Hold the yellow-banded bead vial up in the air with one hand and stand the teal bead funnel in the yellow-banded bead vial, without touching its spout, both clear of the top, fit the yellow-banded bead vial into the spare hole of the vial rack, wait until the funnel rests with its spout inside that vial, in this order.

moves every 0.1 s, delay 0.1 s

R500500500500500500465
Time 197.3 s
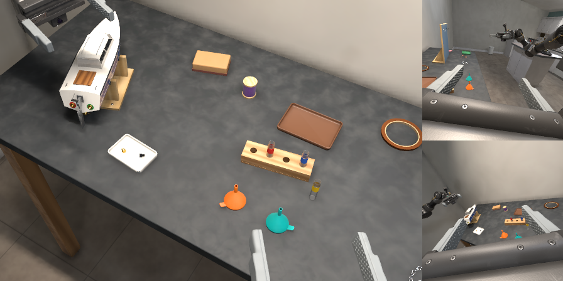C552 R529615306493509599599516506110e485635206 L447621404567507426425503433110e340625431

R500503503499500500500
R501509507496499499500
R502518513493498498500
R503526519490498497500
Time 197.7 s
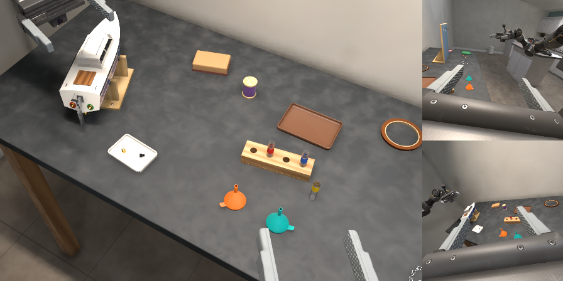C552 R529617308492512599599516506093e486634206 L447621404567507426425503433110e340625431

R504534525487498496500
R504540529484497495500
R504542531483497494500
R505542531483497494500
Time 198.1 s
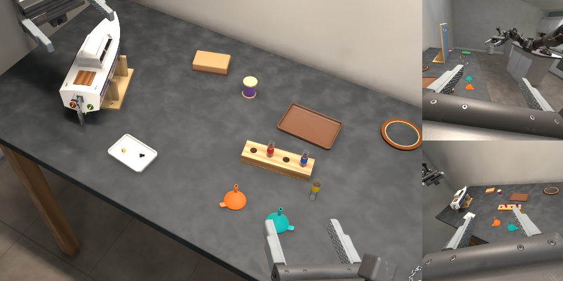C552 R531633320489533594599511508075e495626209 L447621404567507426425503433110e340625431

R505540529484498495500
R505536525486498496500e526481526
R505534522486498496500e521496531
R505535523486498495500e518513541
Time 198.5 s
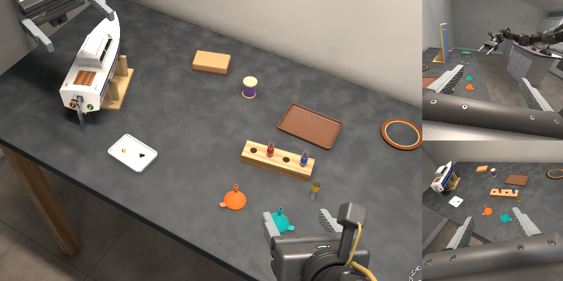C552 R533648330488552585599506510075e508616218 L447621404567507426425502433110e340625431

R505538526485498495500e516521549
R504540528485497495500
R503541528486497495500
R501539523490498497500
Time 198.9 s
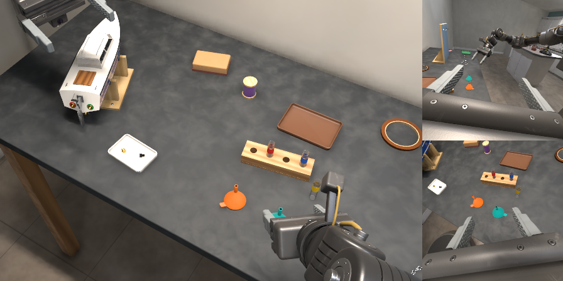C552 R535667343489571569599501514075e515623238 L447621404567507426425502433110e340625431

R500535516494500498500
R499527510
R499518506
R500510503500500500500
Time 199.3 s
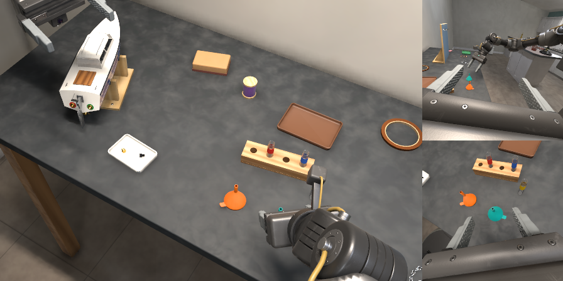C552 R535680349490577564599500515075e515629251 L447621404567507426425502433110e340625431

hold
hold
hold
hold
hold
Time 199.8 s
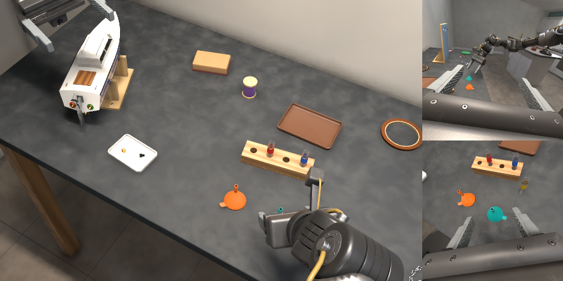C552 R535682350490577564599500515075e515631252 L447621404567507426425503433110e340625431

R499505502500500500485
R499512506
R498519509
R498522511
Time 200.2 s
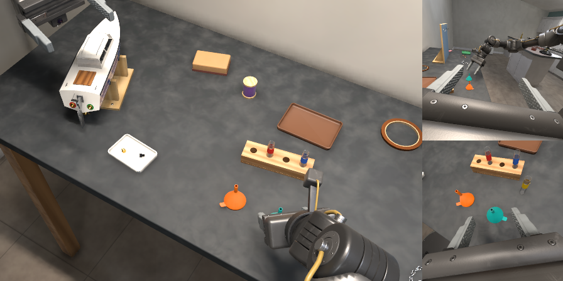C552 R535685352490577564599500515065e514632253 L447621404567507426425503433110e340625431

R498522511
R498519509
R499514506
R499511503
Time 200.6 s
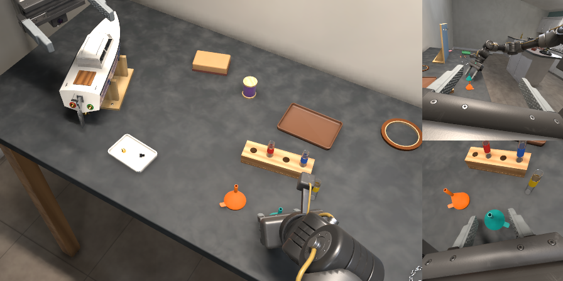C552 R534694356490577564599500515060e512636258 L447621404567507426425502433110e340625431

R499509501
R500508501
R500505500
hold
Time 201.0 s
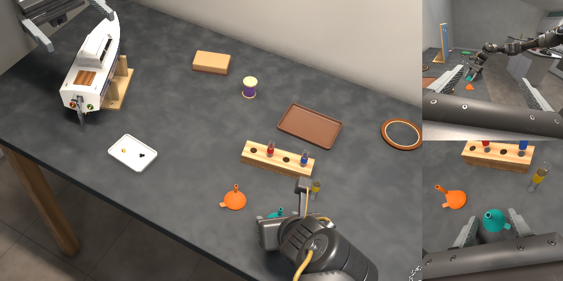C552 R534698356490577564599500515060e511638259 L447621404567507426425503433110e340625431

R500501500500500500480
hold
hold
hold
hold
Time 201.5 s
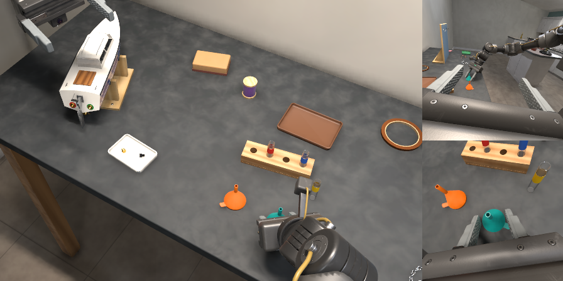C552 R534698356491576564599500515049e511638259 L447621404567507426425503433110e340625431

hold
R499497500500500500497 L501500499499500501460
R499491500 L503500497497500502500
R500479501 L506501494494499505500
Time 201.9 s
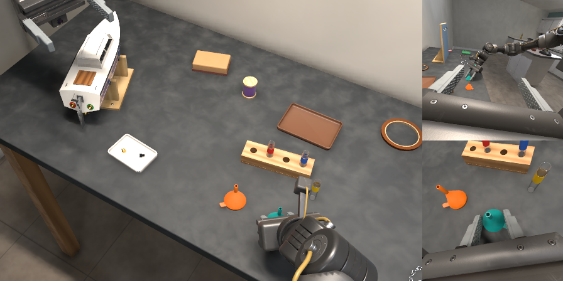C552 R534697356490576564599500515042e511638259 L447621403567507426425501433100e340625431

R499469500502500500500e504492495 L509502491491499507500
R494463501506500501500e501495487 L512503488489499509500
R488463502512500502500 L514503487488498510500
R485466503516500502500 L515503486487498511500
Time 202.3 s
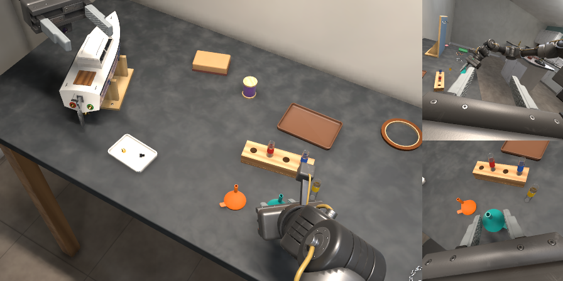C552 R532684357490572568599500514042e513635256 L451622399567504426427483434070e344628429

R484470504518500503500 L515502485486498511500
R484474504518500503500 L515503486486498511500
R483476504518500503500 L515504486485498512500
R483477504519500503500 L515503486485498512500
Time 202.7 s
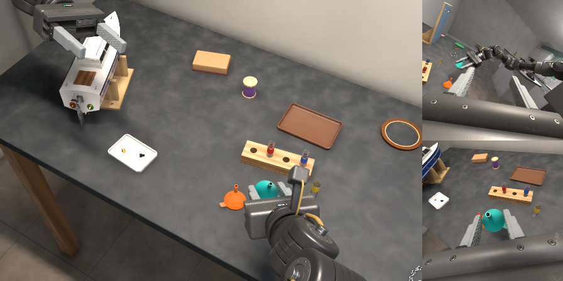C552 R526673358488555582599500514042e509637245 L457623394568500427433461437070e349634425

R483477503519499503500 L515503486486498511500
R483477502518499503500 L515503486487498511500
R483476502519500503500 L516504485486498512500
R483476502519500503500e476523492 L516503486486498511500
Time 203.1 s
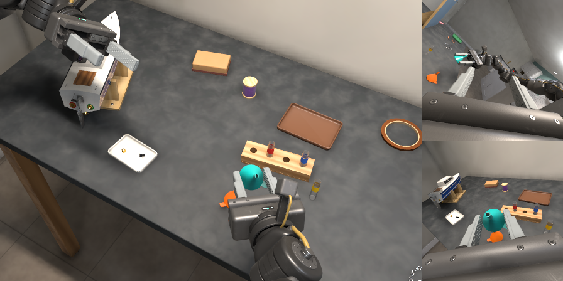C552 R519663359486532594599500515042e502643238 L464625388570497429443438446070e355639419

R484476502518500503500 L515504486486498511500
R484477502518500503500 L515504486486498512500
R484477501518500502500 L515504486486498511500
R484477500518500503500 L515503486486498511500
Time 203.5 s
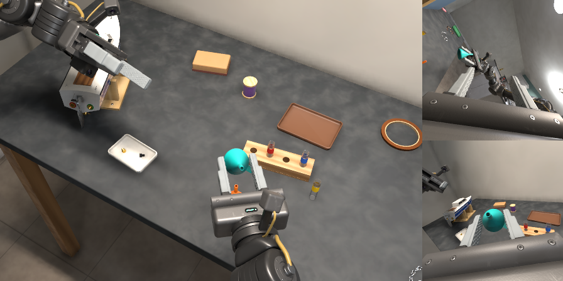C552 R511651360485502599599500515042e493652235 L471627381573495432459417462070e360644413

R484477500518500503500 L515503487486497511500
R483477500518500503500 L515504487486497512500
R484476500518500503500 L515504486486498512500
R485477499518500502500 L515504486486498511500
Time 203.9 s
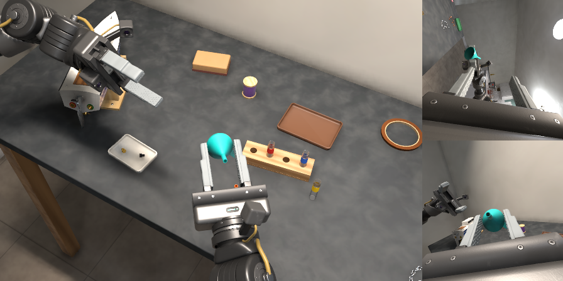C552 R504641360486475596599500515042e483660237 L478628375577494436476405481070e365648407

R484477499518500502500 L515504486486498511500
R485479499517500503500 L514503487487498510500e513508482
R487482499514500503500 L512503489488499509500e512506483
R490485499511500502500 L510503491491499508500
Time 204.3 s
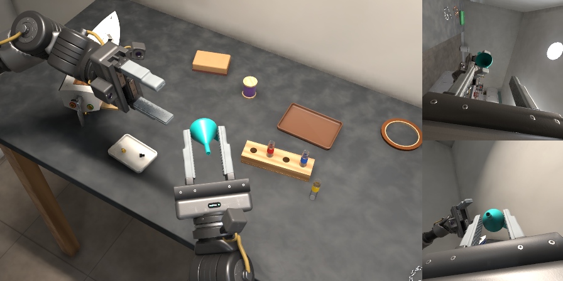C552 R498632360488451587599500515042e474668242 L484630369579493439492400500070e371652399

R493489499508500501500 L507501495494499505500
R495494500505500500500 L504501497496499503500
hold
L500500499
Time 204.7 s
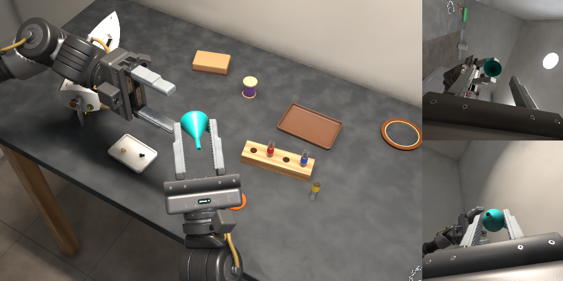C552 R495628359488443581599500514042e469671246 L487631367580494441499400509070e373653395

hold
hold
L504499496500500500490
L509498492
L513497488
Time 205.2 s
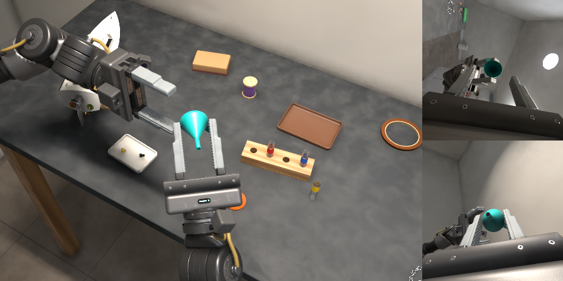C552 R495628359488443581599500514042e469671246 L488631366580494441499400509070e374653395

L515497486
L514497488500500499500
L512498491
L509499493
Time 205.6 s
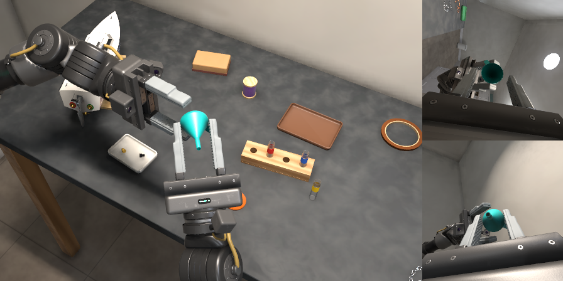C552 R495628359488443581599500514042e469671246 L493630361580494441499400509060e379651392

L507499494
L504500497
hold
hold
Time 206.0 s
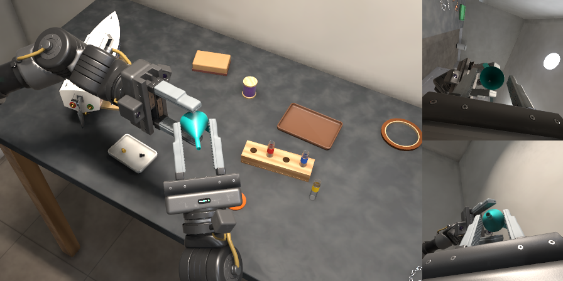C552 R495628359488443581599500514042e469671246 L497629358580493441498400509060e382650390

L500499500500500500480
hold
hold
hold
L499500500
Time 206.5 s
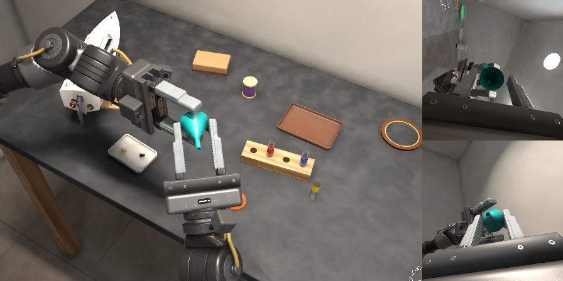C552 R495628359488443581599500514042e469671246 L497629358580493441498400509060e382650390

hold
hold
hold
L500499500500500500497
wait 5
L499499500
hold
hold
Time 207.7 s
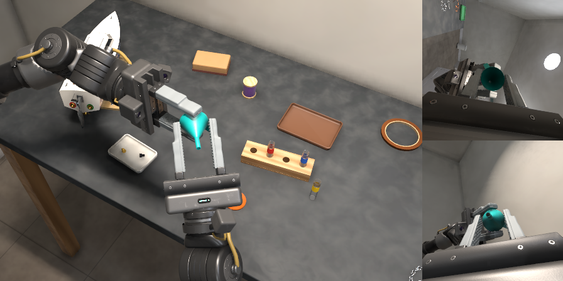C552 R495628359488443581599500514042e469671246 L497629358580494441498400509042e382650390

R500501500500500500523
hold
hold
hold
hold
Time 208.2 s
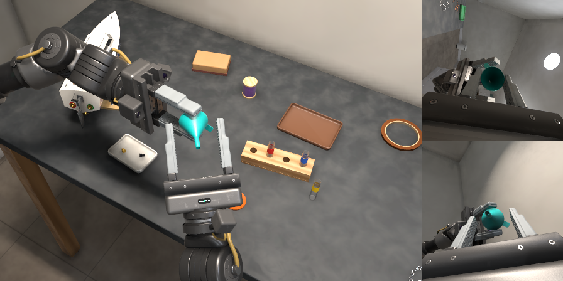C552 R495628359488442581599500514065e469671246 L497629358580493441498400509042e382650390

hold
R500501497 L499500504
R501502493 L498501510
R502505486 L498501516500501500500
R504508480 L497501518501501500500
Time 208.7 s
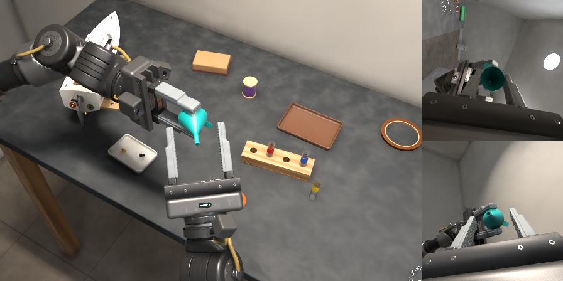C552 R496629357488443581599500514065e469671245 L496629361580493440498400509042e382649391

R509511480496501501485 L497501517504502499500
R515514484491502501500 L497502512507503497500
R519516492488503500500 L497501508511505496500
R521515500487504500500 L497502506514506495500
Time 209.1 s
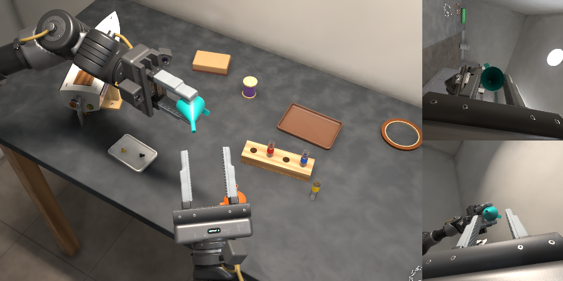C552 R500634350490450586599502512050e469668236 L495630367578496437496400502042e381645397

R522514505486504501500 L497501506516507495500
R521514507485504501500 L497501506517508495500
R521514507485504501500e515491497 L496501506517508494500
R521513506486504501500 L496502506517507494500
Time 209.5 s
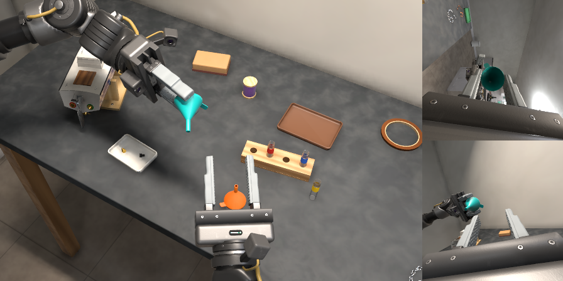C552 R510640352496469595600505506050e475663232 L494630370570506429486403479042e384634405

R521513505486504500500 L497502505517507495500
R520514505485504500500 L497501506517508495500
R520514505485504501500 L497502506517508494500
R521514506485504501500 L497502507517507494500
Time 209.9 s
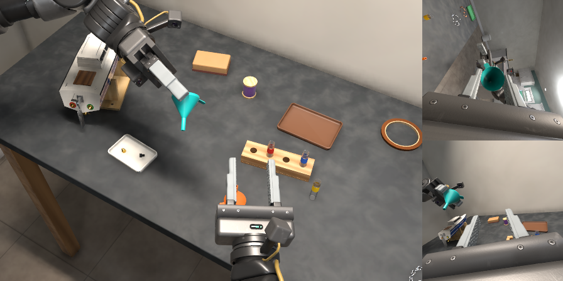C552 R519646354502490599600506499050e483658231 L493631373563518425475413457042e387623410

R521514505485504501500 L496502506517507495500
R521514504485504501500 L496501507517508495500
R521513504486504500500 L497501507517508494500
R521513504486504500500 L497502507517507494500
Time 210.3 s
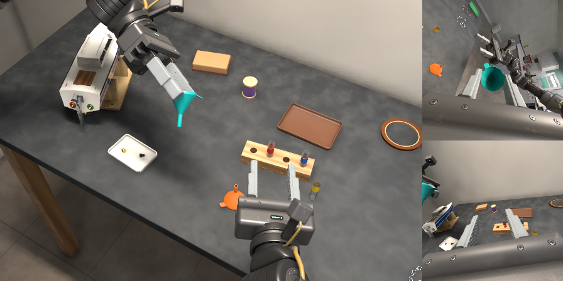C552 R528652356508512599599507492050e491652232 L491632376557532425462429441042e389611413

R520514504485503501500 L497502507517507495500
R520514504485504501500 L497501508517508495500
R521513503485504501500 L497502507517508494500
R521514503485504501500 L497502507517507494500
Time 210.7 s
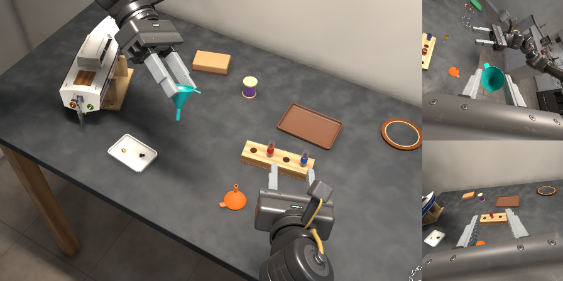C552 R537659358513532594599505485050e500645237 L490633379552546428449449430042e391600414

R521514503485504500500 L497502508517507494500
R520516504485504500500 L497501509517508495500
R521518505486504501500 L498501508517508495500
R520523506487503501500 L498501508517507494500
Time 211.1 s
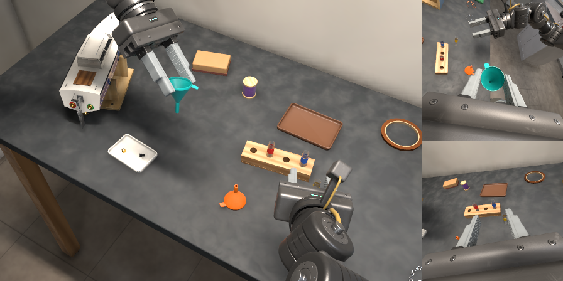C552 R545664359517550585598502479050e507640245 L489634382550558435439470427042e392592415

R515526507490502500500 L498502508516507495500
R508525508494502500500 L498501508514506495500
R503521506498501500500 L498500505511505496500
R501515504 L498500504508503498500e501497500
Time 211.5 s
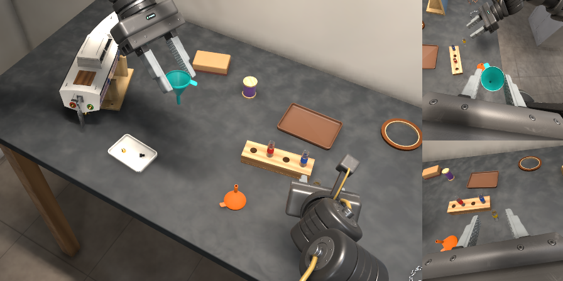C552 R552676363519562576597500475050e510639254 L488634386549569446429495430042e392586415

R500508502 L499500502505502499500
R500503501
hold
hold
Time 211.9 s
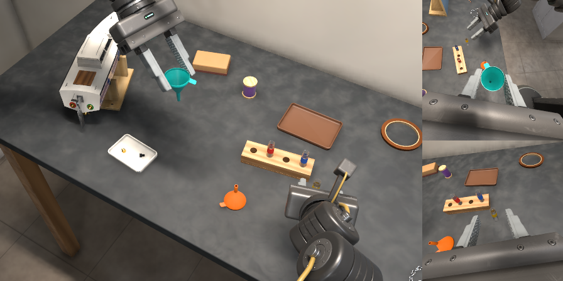C552 R552679364519562576597500476050e509641256 L488634386548571449427500431042e392585415

hold
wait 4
R500506504500500500482
R501512507
R501516509
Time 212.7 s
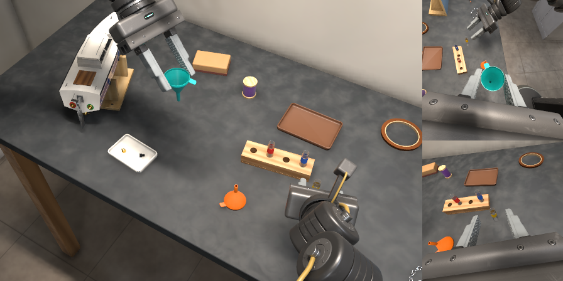C552 R552680364519562576597500475050e509641257 L488634386548571449427500431042e392585415

R502516510
R502515510e495508514
R502511508
R501509507
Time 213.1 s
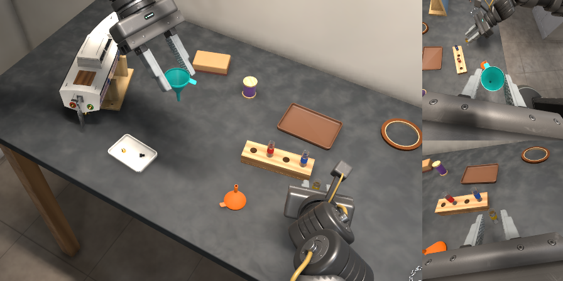C552 R553686368519562576597500476032e507644262 L488634386548571449427500431042e392585415

R501506506
R501504504
hold
R500500500
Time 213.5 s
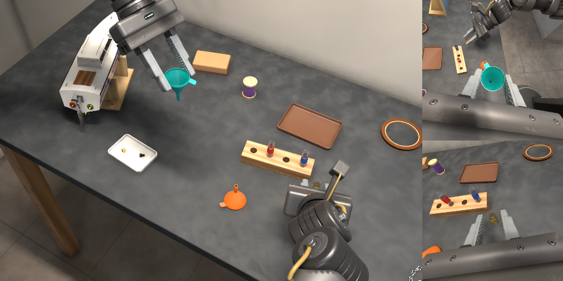C552 R554690371519562576597500476032e507645265 L488634386548571449427500431042e392585415

R499500500500500500478
hold
hold
hold
hold
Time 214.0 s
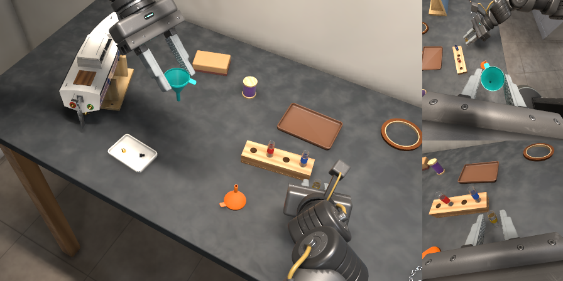C552 R554690371519562576597500476022e507645266 L488634386548571449427500431042e392585415

hold
R500498500500500500496
R500492500 L501501499
R500483500 L502502498
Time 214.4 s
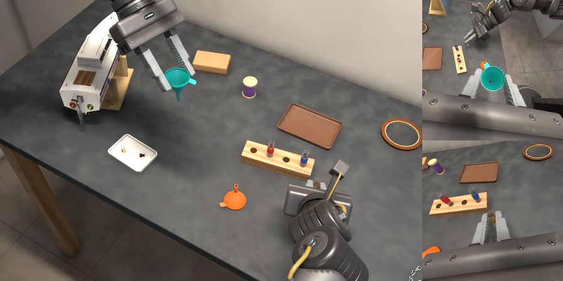C552 R554690371519562576597500476013e507645266 L488634386548571449427500431042e392585415

R497473500500499500500 L503502497500500499500
R490465502500497500500 L503502496
R473467505500494500500 L504503495
R458474508500491500500 L505503494
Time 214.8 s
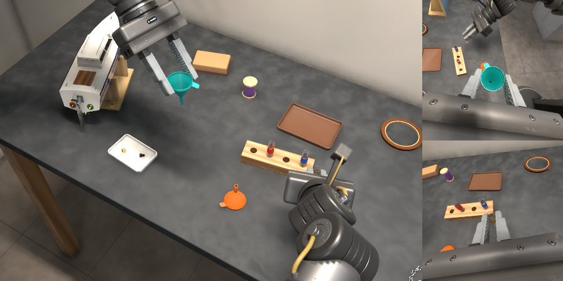C552 R551678371518561577598500478013e509641264 L490636385549571449427500431042e393586414

R448483510500488500500e498503500 L506504493
R445487510500487501500e497505504 L507505493
R445489511500487501500 L507506493
R445490511500487500500 L507506494
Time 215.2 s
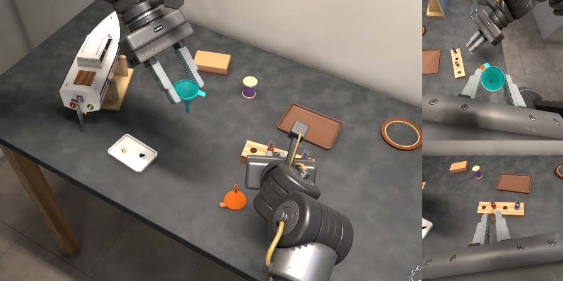C552 R532671375506562579600500492013e509642263 L492637382549571449427500431042e395587412

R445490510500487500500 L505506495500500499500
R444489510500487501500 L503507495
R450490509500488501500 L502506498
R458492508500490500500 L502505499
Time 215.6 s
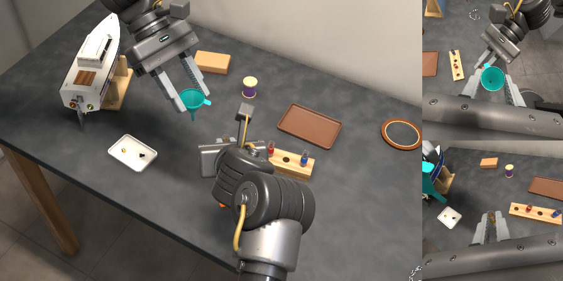C552 R508666379492562578599500511013e509643267 L494640380549570449427501431042e397589409

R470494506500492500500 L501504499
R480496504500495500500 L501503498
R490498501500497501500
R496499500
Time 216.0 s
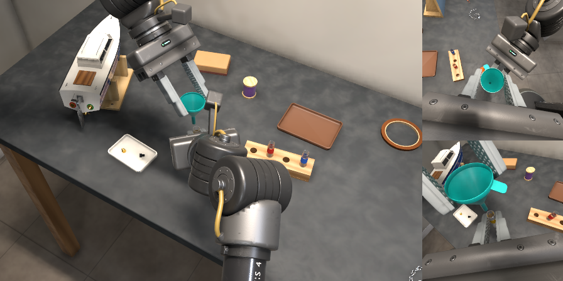C552 R494664382482562577597500523013e508643272 L495642379549570449427501431042e398590409

hold
hold
L501502499500500501500
L502504497
L501506497
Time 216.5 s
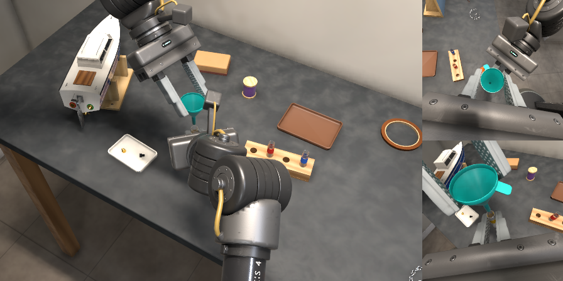C552 R494663382481562577597500523013e508643272 L495643379549571449427501431042e399590408

L500508499
L499509501
L499510501
L500510501
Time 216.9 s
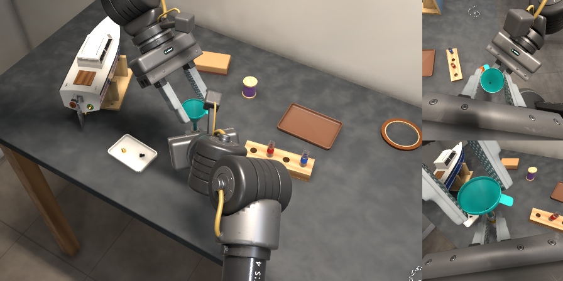C552 R494663382481562577597500523013e508643272 L496646378549571449427500431042e399592407

L500510500
L500509499
L499508500
L499505500
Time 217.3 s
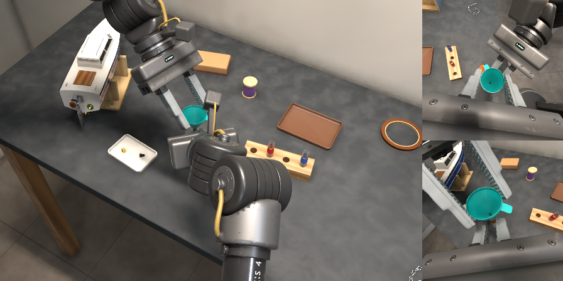C552 R494663382481562577597500523013e508643272 L496650378549571449427500431042e399594407

hold
hold
L500500499500500500517
hold
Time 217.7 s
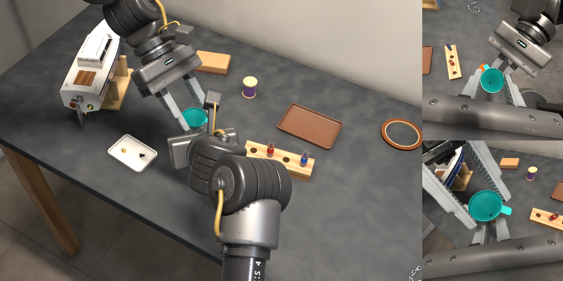C552 R494664382481562576597500523013e508643272 L496651379549571449427500431042e399595407

hold
hold
L499499501
L497494504
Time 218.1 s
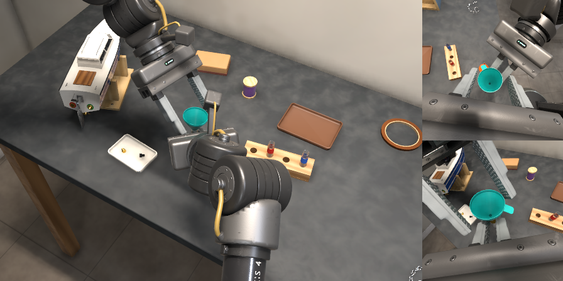C552 R494663382481562577597500523013e508643272 L496651378549571449427500431059e399595407

L493489508
R500501500 L488486513
L484485516
L478486523
